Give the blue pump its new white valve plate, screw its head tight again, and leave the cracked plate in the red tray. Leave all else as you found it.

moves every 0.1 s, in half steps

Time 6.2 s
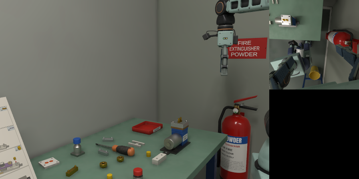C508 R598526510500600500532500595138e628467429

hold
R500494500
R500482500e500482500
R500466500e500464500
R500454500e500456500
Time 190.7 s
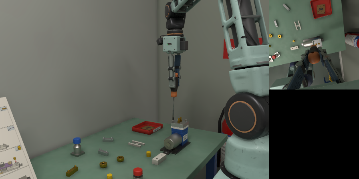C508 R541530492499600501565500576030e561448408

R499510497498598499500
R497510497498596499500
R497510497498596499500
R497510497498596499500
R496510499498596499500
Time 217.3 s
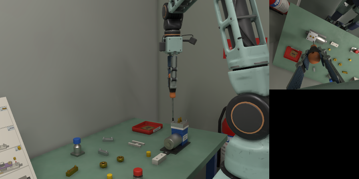C508 R538531491500600500518500402030e557448407

R503500497498382499500
R505500498498382499500
R505500498500382500500
R507498498500384500500
R508500501500382500500
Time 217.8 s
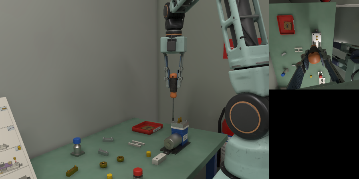C508 R539531491500600500592500462030e559448407

R506500502500384500500
R506500502500384500500
R505500504500382500500
R504500506500382500500
R500500504501384498500
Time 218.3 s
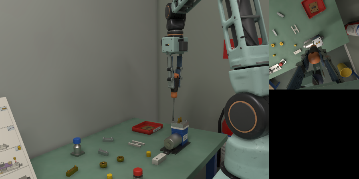C508 R541531492500600500567500574030e560448408

R500500506501382498500
R499500508500384500500
R500500506500384500500
R498498506500384500500
R494498504500384500500
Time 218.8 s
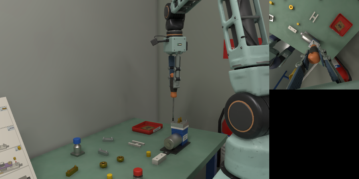C508 R540531493500600500475500597030e561448409

R494502504500390500500
R497504501500430500500
R500504500
R500504500
hold
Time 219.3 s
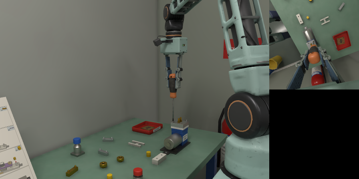C508 R540531494500600500429500571030e562449410

hold
hold
R502506501500542500500
R503508499500582500500
R504510495502596501500
R504510495502600501500
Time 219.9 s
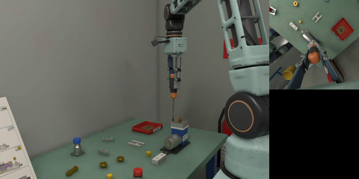C508 R540532493500600500462500592030e561448410

R501510496500602500500
R500510500498600499500
R500510496500600500500
R500508494502600501500
R497508497500600500500
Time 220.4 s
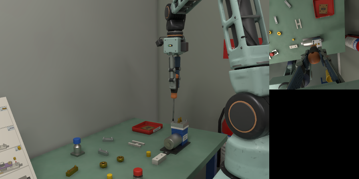C508 R541532492500600501560500580030e561448408

R497508497500602500500
R497508497500600500500
R495508496502600501500
R494508500500602500500
R494508500500602500500
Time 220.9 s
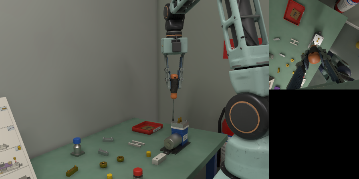C508 R540532491501600500600499498030e559448407

R496508499501600503500
R498508499501600503500
R492508503500600500500
R492508503500600500500
R494508504500600500500
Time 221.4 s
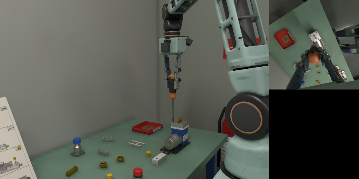C508 R538532491501600500558499418030e557448407

R499508504501600503500
R496508505502600501500
R495508507500600500500
R497508507500602500500e482504502
R498508506502602501500e483504500
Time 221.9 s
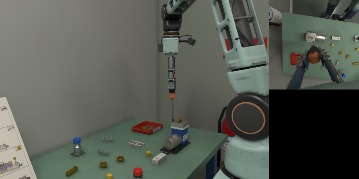C508 R538532492500600499468499405030e554449408

R500508504502600501500
R500508504502592501500
R500508506500560500500
hold
R500506500502504501500
